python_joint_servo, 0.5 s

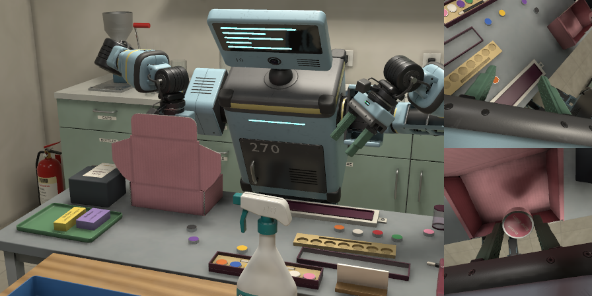R joints -6 127 57 127 120 -82 64, 383 -239 1010, 0 0 -100, -1 -100 0, 50. L joints 136 69 -71 115 121 -80 4, 447 232 1104, 20 -58 -79, -79 -57 21, 70. Torso joints 347. Base. Camera 1773 401 1514, -90 -32 -31, -33 94 -1
right.servo_j([-0.112, 2.222, 1.000, 2.222, 2.099, -1.437, 1.116])
right.gripper.move(0.050)
left.servo_j([2.366, 1.197, -1.246, 2.011, 2.119, -1.388, 0.061])
left.gripper.move(0.070)
torso.move(0.347)
base.move(0.000, 0.000, 0.000)

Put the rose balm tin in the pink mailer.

right.servo_j([-0.213, 2.250, 0.912, 2.298, 1.950, -1.283, 1.191])
right.gripper.move(0.045)
left.servo_j([2.366, 1.197, -1.246, 2.012, 2.120, -1.388, 0.062])
